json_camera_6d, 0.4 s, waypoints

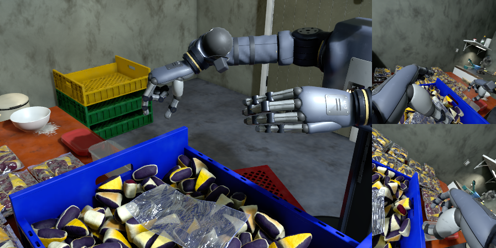R -73 -33 924, -29 87 39, -92 -15 -36, 20, tips 21 19 125, 21 74 126, 5 35 74, -9 33 67, -19 31 66. L 155 -27 677, -62 15 77, 78 9 62, 96, tips 15 12 123, 21 -106 124, 4 -106 125, -13 -107 122, -28 -104 102. Camera 1352, -1 -90 -44
{"right": {"position": [-0.073, -0.033, 0.924], "rotation": [0.259, 0.462, -0.848, -0.921, -0.145, -0.361], "gripper": 0.020, "thumb": [0.021, 0.019, 0.125], "index": [0.021, 0.074, 0.126], "middle": [0.005, 0.035, 0.074], "ring": [-0.009, 0.033, 0.067], "little": [-0.019, 0.031, 0.066]}, "left": {"position": [0.155, -0.027, 0.677], "rotation": [-0.022, -0.984, 0.175, 0.783, 0.092, 0.616], "gripper": 0.096, "thumb": [0.015, 0.012, 0.123], "index": [0.021, -0.106, 0.124], "middle": [0.004, -0.106, 0.125], "ring": [-0.013, -0.107, 0.122], "little": [-0.028, -0.104, 0.102]}}

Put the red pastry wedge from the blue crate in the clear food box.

{"right": {"position": [-0.084, -0.039, 0.926], "rotation": [0.231, 0.499, -0.836, -0.915, -0.182, -0.361], "gripper": 0.020, "thumb": [0.021, 0.019, 0.125], "index": [0.021, 0.074, 0.126], "middle": [0.005, 0.035, 0.075], "ring": [-0.009, 0.033, 0.067], "little": [-0.019, 0.034, 0.062]}, "left": {"position": [0.155, -0.027, 0.677], "rotation": [-0.021, -0.984, 0.175, 0.782, 0.093, 0.616], "gripper": 0.096, "thumb": [0.015, 0.012, 0.123], "index": [0.021, -0.106, 0.124], "middle": [0.004, -0.106, 0.125], "ring": [-0.013, -0.107, 0.122], "little": [-0.028, -0.104, 0.102]}}
